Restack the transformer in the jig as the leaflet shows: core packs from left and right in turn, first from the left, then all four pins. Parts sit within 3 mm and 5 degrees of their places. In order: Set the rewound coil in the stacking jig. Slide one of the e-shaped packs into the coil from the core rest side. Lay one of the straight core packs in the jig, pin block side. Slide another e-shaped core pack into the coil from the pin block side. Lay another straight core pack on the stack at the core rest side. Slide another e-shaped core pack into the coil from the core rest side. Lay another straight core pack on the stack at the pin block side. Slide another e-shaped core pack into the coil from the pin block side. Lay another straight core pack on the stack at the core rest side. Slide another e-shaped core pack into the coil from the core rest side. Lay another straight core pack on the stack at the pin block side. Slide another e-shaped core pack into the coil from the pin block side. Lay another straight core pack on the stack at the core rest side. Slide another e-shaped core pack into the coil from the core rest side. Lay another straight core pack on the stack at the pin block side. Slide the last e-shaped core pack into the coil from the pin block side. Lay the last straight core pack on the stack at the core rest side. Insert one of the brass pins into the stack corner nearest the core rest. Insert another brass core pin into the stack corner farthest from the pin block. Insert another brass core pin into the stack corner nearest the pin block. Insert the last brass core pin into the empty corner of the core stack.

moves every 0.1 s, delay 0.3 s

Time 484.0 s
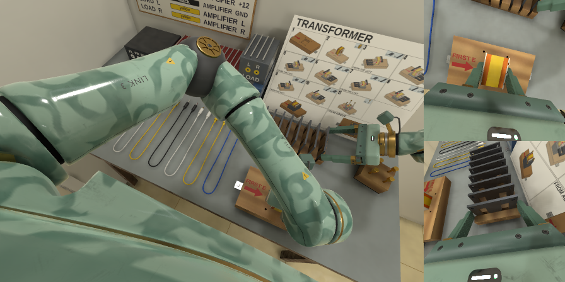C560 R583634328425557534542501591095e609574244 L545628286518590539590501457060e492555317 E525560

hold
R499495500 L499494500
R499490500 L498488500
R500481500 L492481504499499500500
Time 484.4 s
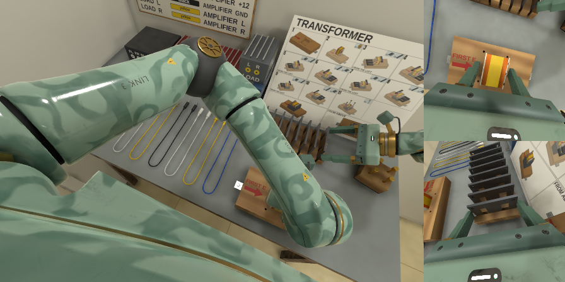C560 R583634328425557534542501591095e609574244 L545628286518590539590501457062e492555317 E525560

R499472499501500500500 L485476509498497499500
R495464498 L473479515497494498500
R489459495 L462486522496491498540e463489526
R479459491 L456492526494487497540e452494528
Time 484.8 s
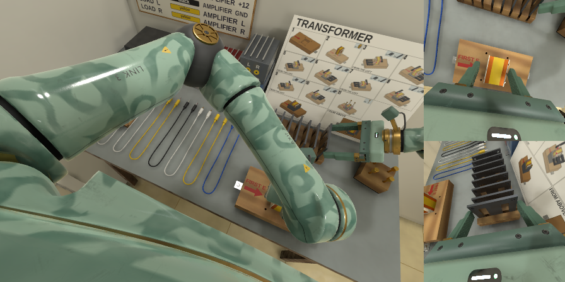C560 R583627328425557534542501591095e613571241 L542620288518591538591499459063e489549321 E525560

R470463487 L453496527493484497534e446496526
R463470483 L452499527493483497500e441498521
R457476480500500500500 L452500528493483497500e436500516
R454483478498499497500 L452501528493483498500e432500511
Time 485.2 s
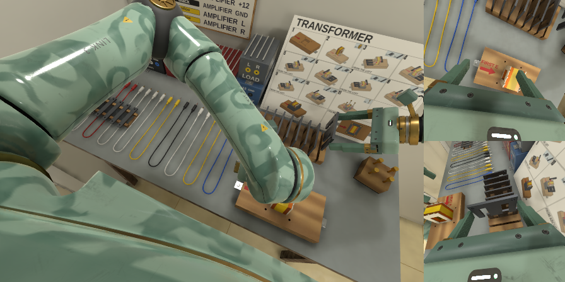C560 R575610325426557534542500591095e619565233 L524616298516593533597492476110e470545333 E525560

R454488478496499493500 L452502527493483498500
R459493480493499487500 L452502527494483498500
R464498480491499482500 L453503527494483498500
R471500483490500479500 L453503528494483499500
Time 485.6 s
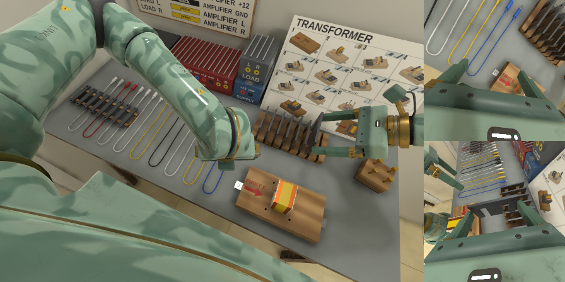C560 R559603317428561533542500591095e622563229 L506616309513595527599487499110e448545337 E525560

R476503484489500477500 L453503528494483499500
R478505485488500476500 L453504528494483499500
R479506485488500476500 L453505528494483499500
R480507486489500476500 L452505528494483500500
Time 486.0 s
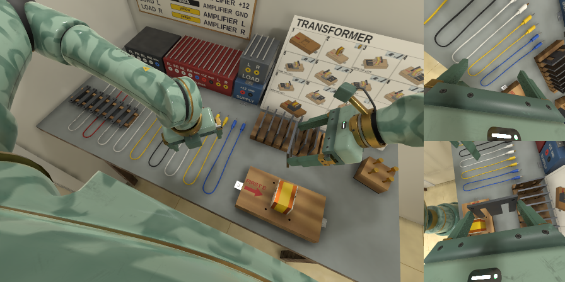C560 R543603308452585522542500591095e620553242 L482618323509598520595485529110e411544331 E525560

R481509486489500476500 L452505527495483500500
R482511486489500476500 L453506527495482500500
R483513486489500476500 L454507527495482501500
R485515487489500476500 L454507528495483501500
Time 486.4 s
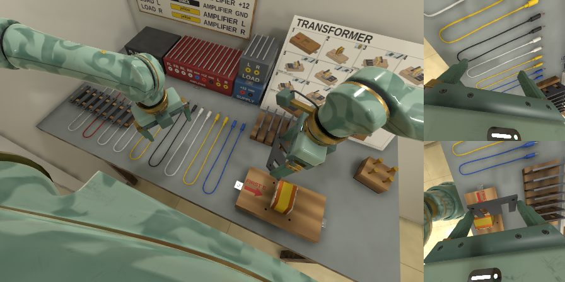C560 R534607302487599506542500591095e606543264 L462620335506599513584488554110e391542319 E525560

R487518489489500476500 L453508528495483501500
R490522490489500477500 L453510527495483502500
R492525491489500478500 L455512526496484502500
R496529493492499482500 L461516523497487502500
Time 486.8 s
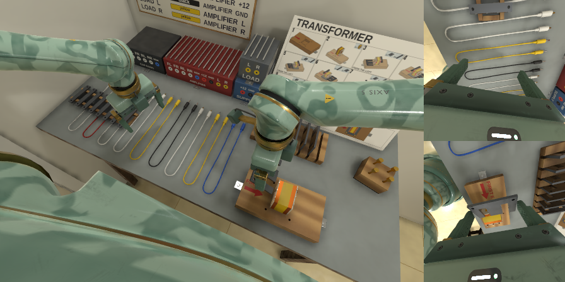C560 R528614296524597489543499590095e582538280 L441624347502600506567494574110e383541310 E525560

R499530494494499486500 L468519519498491501500
R502526495497500492500 L480520512499495501500
R503520496499500497500e495520498 L490518506
R503512497e503517497 L496511502e504501505
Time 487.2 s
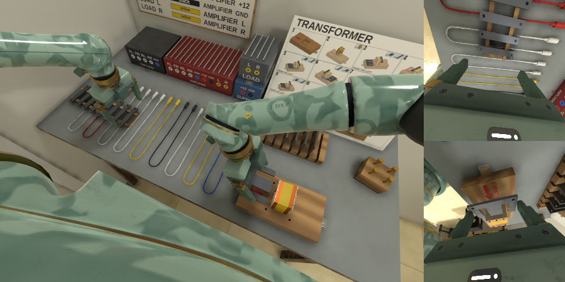C560 R526625293548585478542499591095e563542285 L425630356500600500551500586110e382541309 E525560

R502505498e504510498 L499505500
R501501499500500500500 L500501500
hold
hold
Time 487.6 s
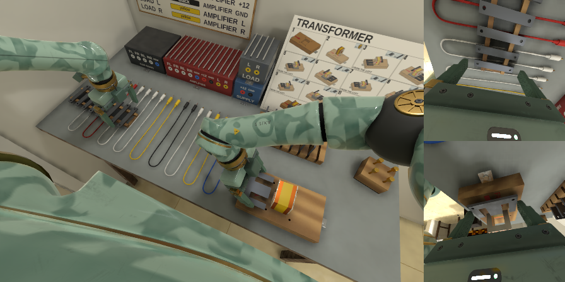C560 R527633292552582477542499591095e558550284 L421636359499600500549501587110e383543311 E525560

hold
hold
L500503499500499500500
R501500499 L501507499
R504502498 L501509500
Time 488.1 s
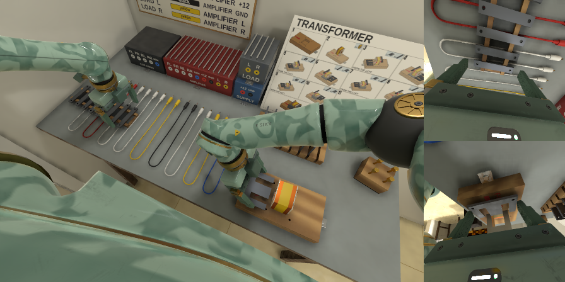C560 R527633292552582476542499591095e559551284 L421637359499600500549500587110e384543311 E525560

R506503497 L500509500
R508502495501500500500 L500507499
R511501494 L500505499
R517500492
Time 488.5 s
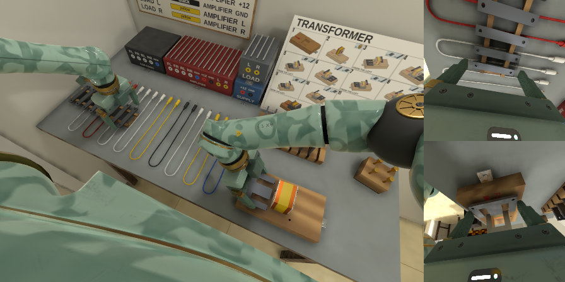C560 R529634291552582476542499591095e560552284 L421640359499600500548501588110e385544312 E525560

R520500490 L500500500500500500475
R520500490
R517499492
R511499495 L500499499
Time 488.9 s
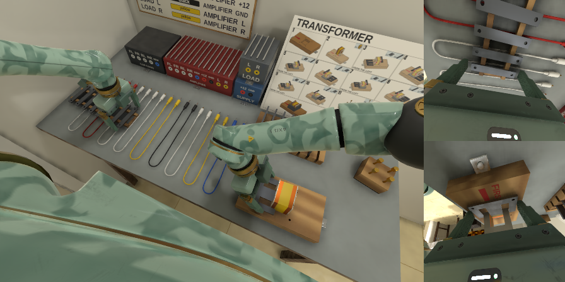C560 R535635289552582477542498591095e565551283 L421642359499600500548501587110e385545313 E525560

R505499497
R502499498
hold
hold
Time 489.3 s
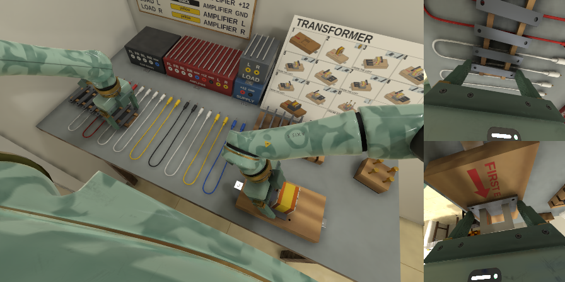C560 R541635286552582477542499591095e572550282 L421642359499600500548501588095e385545313 E525560

hold
R500500500500500500515
hold
hold
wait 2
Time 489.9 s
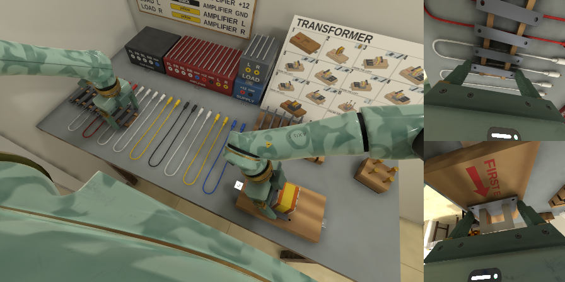C560 R541635286552582477542499591095e572550282 L421642359499600500548501588095e385545313 E525560

hold
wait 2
R498494500 L502495499501501500500
R496487502501500502500 L505490498501504500500
R495475504503500506500 L514486495500511500500
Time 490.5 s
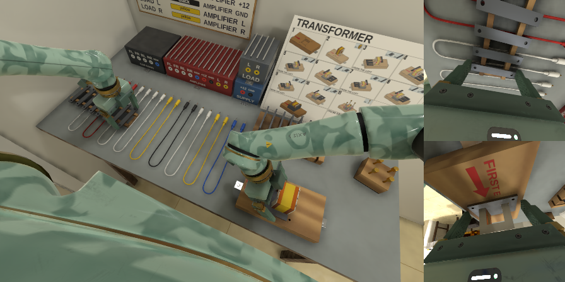C560 R541635286552582477542499591110e572550282 L421642359499600500548501588095e385545313 E525560

R497464506504500510500e527479494 L525483490499518500500
R503458509507500515500 L537483485500526500500
R510457513509500520500 L546485480500532500500
R518461519510500522500 L550488478500534500500e516499516
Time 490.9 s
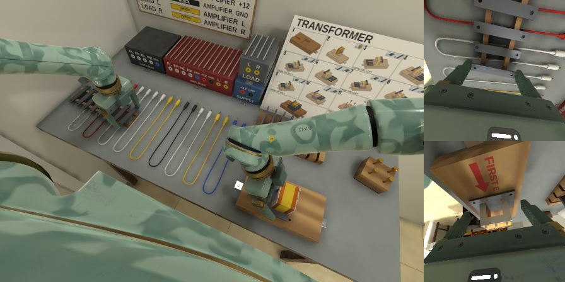C560 R540629287549585479542498591110e575546282 L424638358499600500555500583095e385544312 E525560

R525468524510500524500 L551490477500535500500
R530480529511500525500 L550491476499535500500
R534490532511500524500 L549491475499534500500
R537499533511500524500 L549491474500534499500
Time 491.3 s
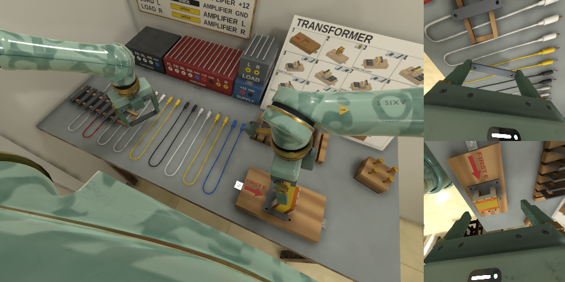C560 R543611293524597490542499591110e596536272 L442632350499600501586500551095e389543316 E525560

R537506533511500524500 L548492474500535499500e533501521
R537513532511500524500 L547492473499535500500e539499522
R536518531511501524500 L547491473499534500500
R534522530512501523500 L547491472500534500500
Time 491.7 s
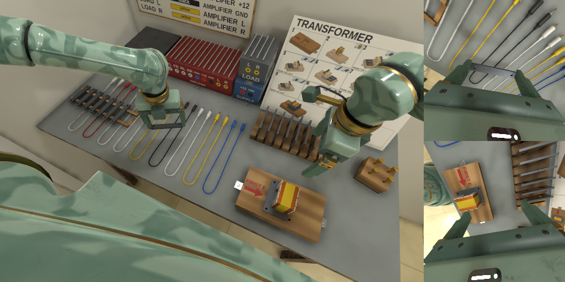C560 R557606307487599506542500591110e616541252 L464629340499600501600501500095e400544325 E525560

R532526528512501522500 L547491471500534499500
R526530523509501518500 L546490471500534499500
R518532518507500514500 L546490470500535500500
R508528511504500508500 L545490469499535500500
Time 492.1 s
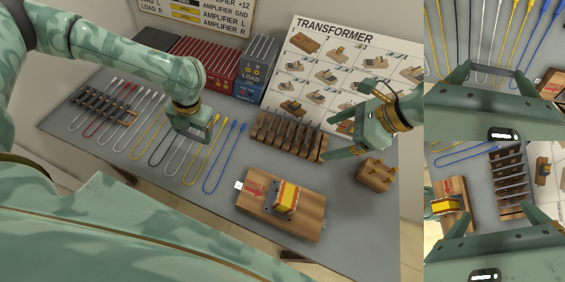C560 R573612321453586521541501591110e621553240 L485625328499600500586501449095e418544334 E525560

R501522505502501503500 L545490469499534499500
R497513502 L544490468500534499500
R497507500500500500500 L543491467500534499500
L543491467500534499500
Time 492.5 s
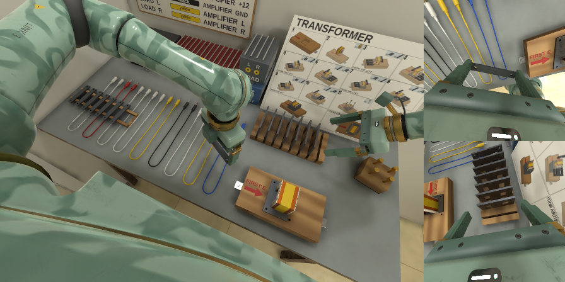C560 R581626329436571529542501591110e614566243 L508620313499600500542500409095e446545337 E525560

L543491466500533499500
L542492465500529500500
L541493464500525500500
L541496464500518499500
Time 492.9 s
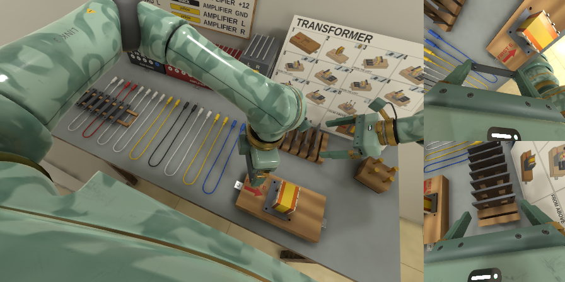C560 R581629329435570529542500591110e614568243 L525617301500600500498500400095e464546335 E525560

L540502466500511499500
L534513473
L527524482500501499500
L516534496
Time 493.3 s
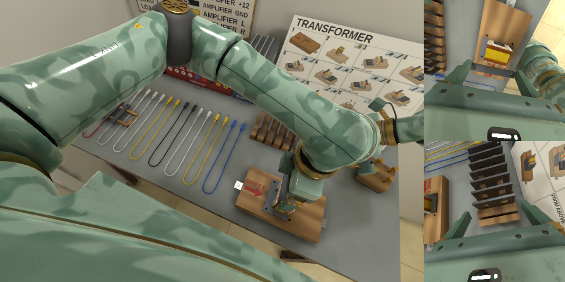C560 R581629329436571529542500591110e614568243 L545615283499600500459500409095e489548321 E525560

L506538506
L499533509
L496525508
L496514505
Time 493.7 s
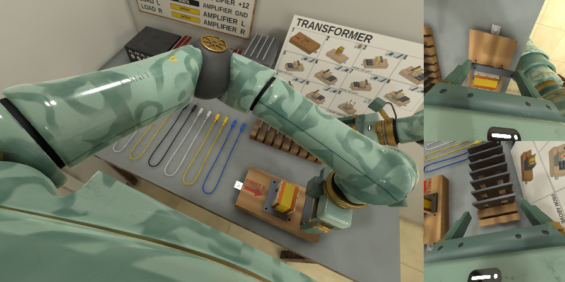C560 R581629329436571529542500591110e614568243 L555624277499600500456500410095e495555314 E525560

L497506502
hold
hold
L500500500
